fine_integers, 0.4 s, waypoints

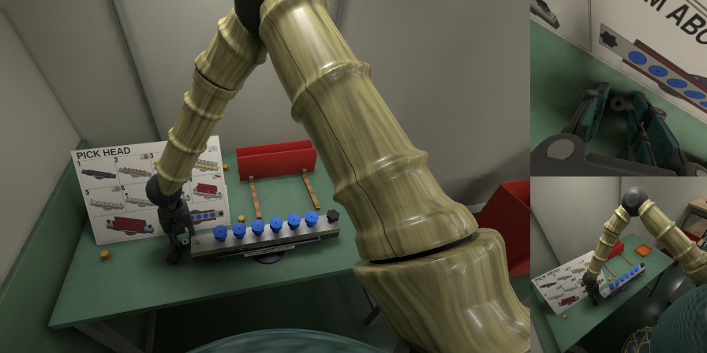R 633 37 871, 0 0 -100, 4 -100 0, 36. Base. Head -22 44. Camera 126 -31 1575, 67 -27 -70, -38 -93 0
63319,3683,87054,31392,683,-17,3589,0,0,0,-3844,7683

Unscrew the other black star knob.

63073,2991,97549,31408,121,57,3589,8,1,-1,-3838,7682
